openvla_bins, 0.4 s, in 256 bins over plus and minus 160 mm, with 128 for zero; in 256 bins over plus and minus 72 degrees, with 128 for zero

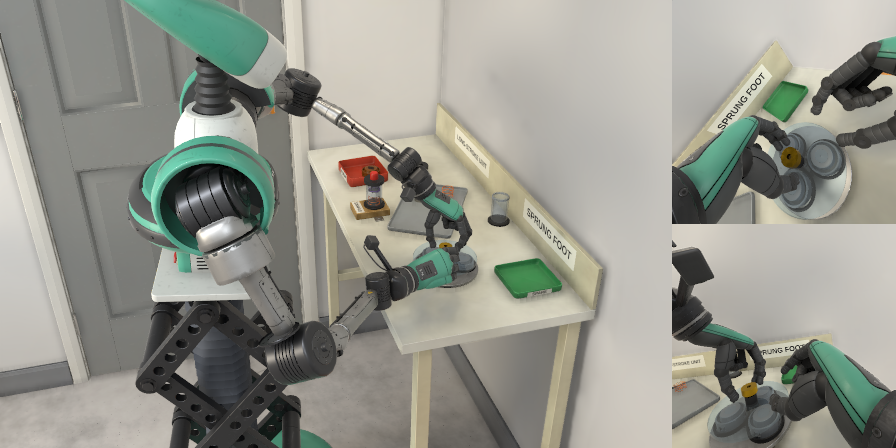R 243 77 1680, 38 -3 93, 84 -40 -36, 21, tips 16 22 124, 15 72 126, 7 44 74, -10 40 66, -21 39 59. L 261 47 1765, 2 87 49, -98 -8 17, 43, tips 15 -18 124, 24 -76 125, 7 -75 125, -10 -40 66, -22 -39 59. Base. Camera 1020, -3 -86 -51

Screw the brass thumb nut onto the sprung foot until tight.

128 128 128 128 128 128 56 128 128 128 128 128 128 128 128 128 128 128 128 128 128 128 128 128 129 126 58 87 113 128 128 128 128 128 128 128 128 128 128 128 128 128 128 128 128 128 128
